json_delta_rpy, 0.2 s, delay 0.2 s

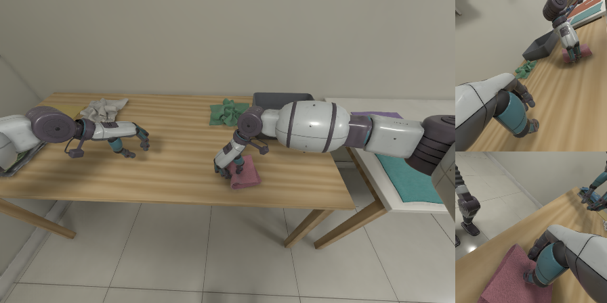R 613 -19 806, 6 -20 -98, -24 95 -20, 22, tips 21 34 154, 30 75 156, 6 78 155. L 650 344 905, 13 -6 -99, -70 70 -13, 30, tips 21 -33 153, 30 -83 155, 6 -83 154. Base. Head 0 49. Camera 212 0 1395, 66 0 -75, 0 -100 0

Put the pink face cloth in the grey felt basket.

{"right": {"position": {"x": -0.1, "y": -1.2, "z": -0.4}, "rotation": {"roll": -0.5, "pitch": 0.0, "yaw": 0.0}, "grip": 0.00, "thumb": {"thumb_x": 0.1, "thumb_y": -2.9, "thumb_z": 0.1}, "index": {"index_x": 0.1, "index_y": -0.9, "index_z": 0.1}, "middle": {"middle_x": 0.0, "middle_y": -2.5, "middle_z": 0.9}}}
